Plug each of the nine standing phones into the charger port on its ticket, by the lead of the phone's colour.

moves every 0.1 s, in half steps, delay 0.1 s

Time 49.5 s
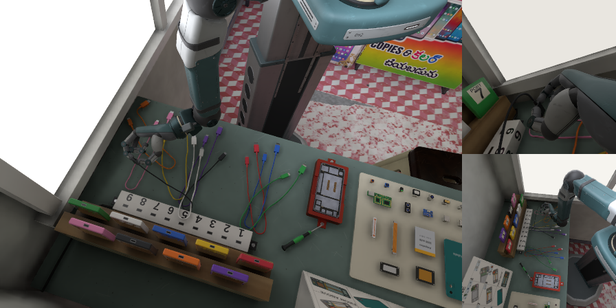C563 R449683334458540418410494543004t519533606i518559608m506545564e499578366

R501500498
hold
hold
R497502483497498500500t500504497
R497506463497494500500t501507496i501492497
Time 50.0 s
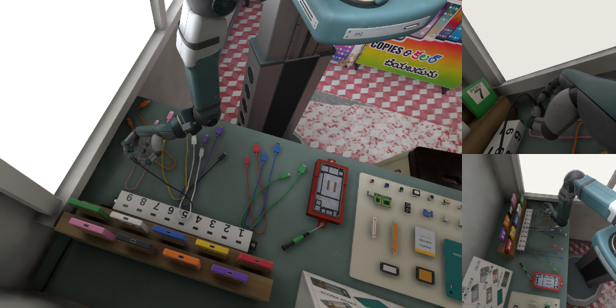C563 R449683334458540418410494543004t519533606i518560608m506545564e499579366

R495508449496492499500t501509495i501491496
R493510441493492500500i502490496
R493510438493492500500m500500499
R491510437494492501500t501510495i502489495
R488506437494492501500t501512494i502487493
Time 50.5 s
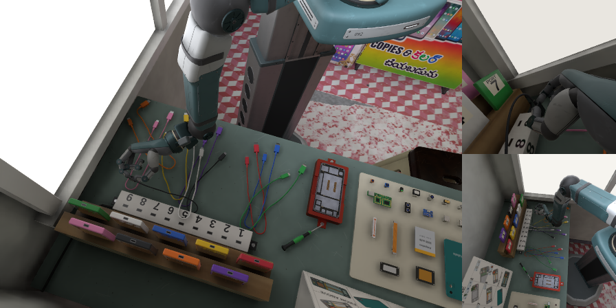C563 R447685317465535413407496536004t519533606i519559609m506545563e503584359

R487506439496492499500t501511495i501489494
R485502452t501513493i501487493
R485502467500496500500t502515492i501486491
R490500483t502514492i502486492
Rt501510495i502490495m500500499
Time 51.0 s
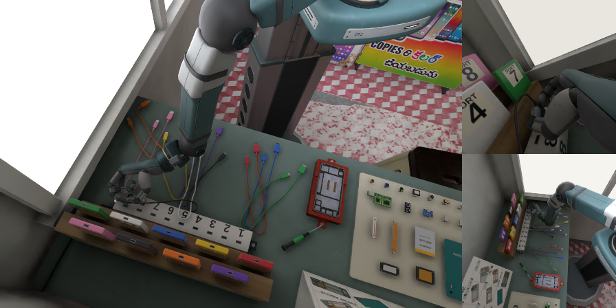C563 R444686306469533411405496532004t519533606i518559609m506545563e506588356

hold
hold
hold
hold
hold
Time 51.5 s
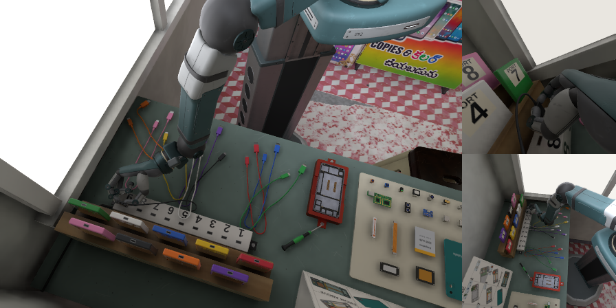C563 R444686306469533411405496532004t519533606i518559609m507545562e506587356

R500498500493500507500
R500498500489500512500
R500498500493500510500
R500498500
R500500500499500502500
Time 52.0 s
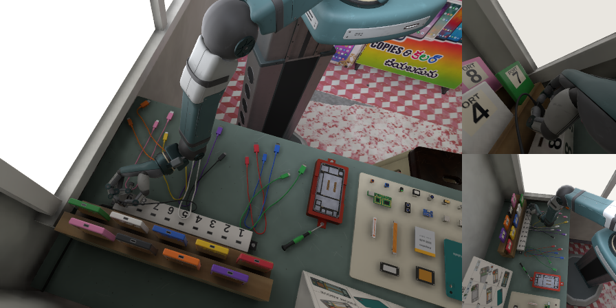C563 R444685305467526409406492532004t519533606i518559609m507545562e507591356

hold
hold
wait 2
R500502500
R500504500
R500506500
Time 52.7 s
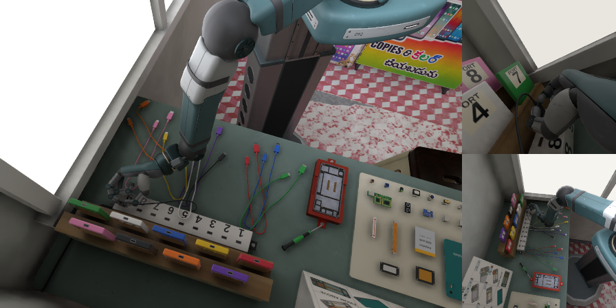C563 R444686305467526409406492532004t519533606i518559609m507545562e507592357

R500504500
R500504500
R500506500
R499506502
R500508500t500511494i502489494m500500501
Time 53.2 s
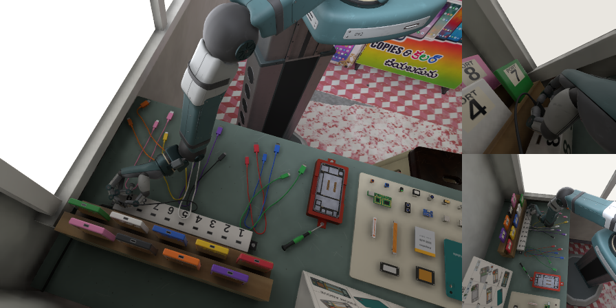C563 R443687305467526409406492532004t520533606i518559609m507545562e507594357

R502508501t500513493i503488493
R502510501t500515491i503486491
R502512501t500517490i503484490
Rt500518489i502482488
R500510500t500520488i503480487
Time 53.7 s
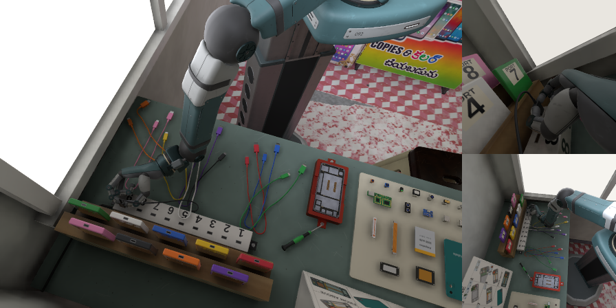C563 R443688306467526409406492532004t520533606i518559609m506545563e508595357

hold
Ri504481487
hold
R500506500
R500496500
R500488500
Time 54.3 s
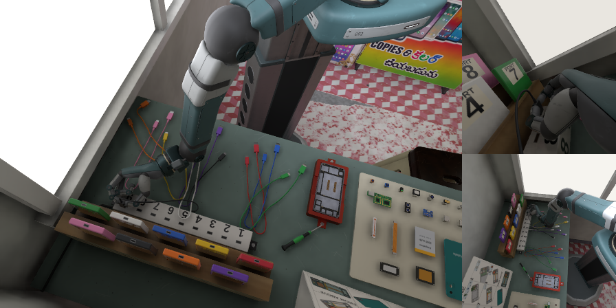C563 R444688306467526409406492532004t520533606i519559609m506545563e508594357

R498488499t500519488i504482488
Rt500515491i503485491m500500499
Rt499511494i502489494
R500498500t499509495i502490495
hold
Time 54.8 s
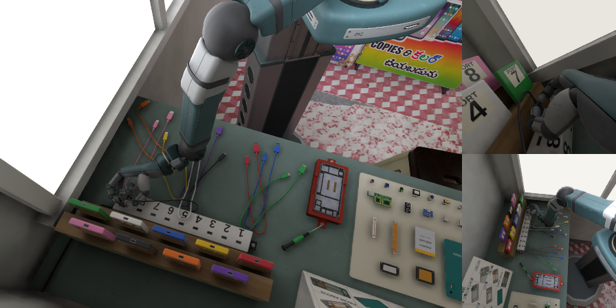C563 R443686306467526409406492532004t519533606i518559609m507545562e507593357

hold
hold
hold
hold
R503506502
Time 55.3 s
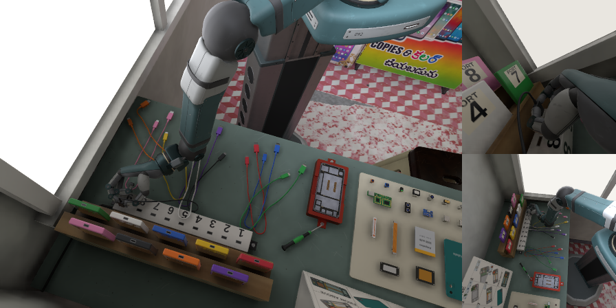C563 R443686306467526409406492532004t518533606i518559609m507545562e507593357

R506510505
R505508503
R502504501
R500504500
R500506500
